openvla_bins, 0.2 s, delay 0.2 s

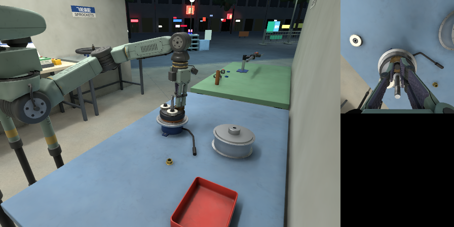R 40 -53 819, 0 90 43, 48 37 -79, 13. Base. Camera 1234, 0 -90 -43

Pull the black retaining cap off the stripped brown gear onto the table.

128 123 126 128 128 128 1 128 128 128
